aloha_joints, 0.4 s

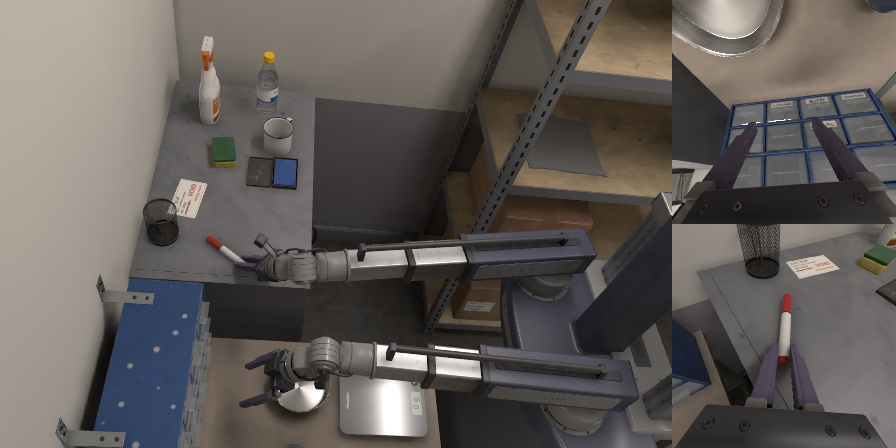R joints -9 118 118 -40 -59 -122, 822 -181 916, 60 -46 -66, -61 -79 0, 16. L joints -3 89 89 0 -50 1, 781 133 890, 64 -3 -76, 5 100 0, 80. Torso joints 584. Camera 756 697 2229, -10 -61 -78, -99 0 13
[-0.052, 0.089, 0.089, -0.008, -0.870, 0.009, 1.00, -0.156, 0.118, 0.118, -0.696, -1.025, -2.131, 0.20, 0.584]

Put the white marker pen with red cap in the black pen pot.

[-0.052, 0.089, 0.089, -0.007, -0.869, 0.008, 1.00, -0.155, 0.119, 0.119, -0.695, -1.025, -2.132, 0.00, 0.598]
